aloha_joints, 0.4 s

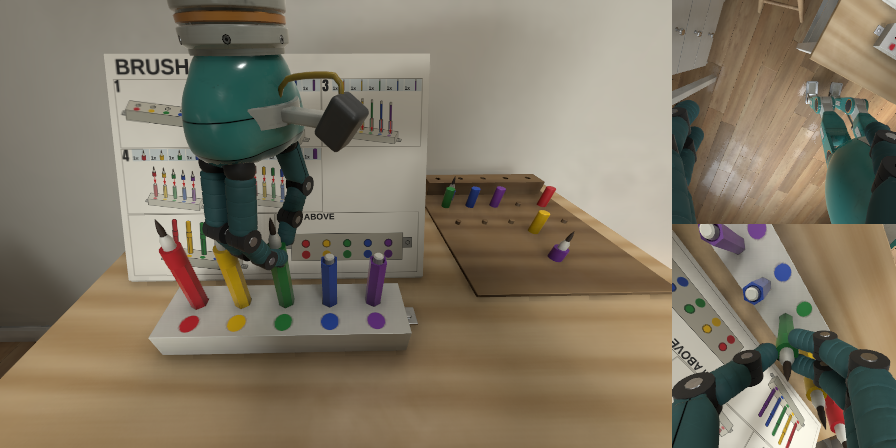R joints 80 41 -70 111 81 -90 -42, 373 -56 126, -1 0 -100, -61 79 0, 8, tips 0 -13 144, 12 11 146, -12 12 146. L joints 6 129 23 107 -47 94 -60, 313 358 418, 0 -1 -100, 1 -100 1, 126, tips 0 75 145, 12 -74 147, -12 -74 147. Torso joints 486. Base. Head -24 37. Camera 188 -36 278, 73 -33 -60, -41 -91 0
[0.096, 2.255, 0.393, 1.875, -0.813, 1.634, -1.054, 1.00, 0.000, 0.075, 0.145, 0.012, -0.074, 0.147, -0.012, -0.074, 0.147, 1.390, 0.710, -1.229, 1.943, 1.415, -1.577, -0.734, 0.06, 0.000, -0.013, 0.144, 0.012, 0.011, 0.146, -0.012, 0.012, 0.146, 0.486, 0.000, 0.000, 0.000, -0.420, 0.640]

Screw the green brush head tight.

[0.100, 2.254, 0.394, 1.875, -0.814, 1.637, -1.053, 1.00, 0.000, 0.075, 0.145, 0.012, -0.074, 0.147, -0.012, -0.074, 0.147, 1.358, 0.702, -1.194, 1.956, 1.391, -1.611, 0.120, 0.00, 0.000, 0.001, 0.137, 0.012, 0.000, 0.142, -0.012, 0.002, 0.142, 0.486, 0.000, 0.000, 0.000, -0.419, 0.639]
